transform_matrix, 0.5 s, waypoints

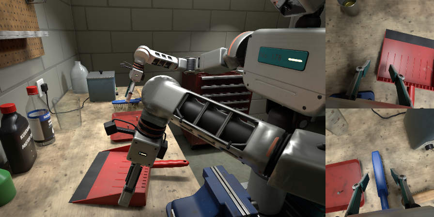R 638 -522 80, 37 0 -93, 0 -100 1, 76. L 665 183 64, 33 -8 -94, -25 -97 0, 65. Camera 659 577 440, -20 -91 -37, -98 21 0
right matrix: 0.928 0.002 0.373 0.638 0.004 -1.000 -0.004 -0.522 0.373 0.005 -0.928 0.080; gripper: 0.076
left matrix: 0.913 -0.248 0.325 0.665 -0.233 -0.969 -0.084 0.183 0.336 0.001 -0.942 0.064; gripper: 0.065

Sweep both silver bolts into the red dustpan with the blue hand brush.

right matrix: 0.927 0.002 0.376 0.645 0.004 -1.000 -0.005 -0.520 0.376 0.006 -0.927 0.059
left matrix: 0.911 -0.248 0.330 0.672 -0.233 -0.969 -0.084 0.181 0.341 0.000 -0.940 0.042
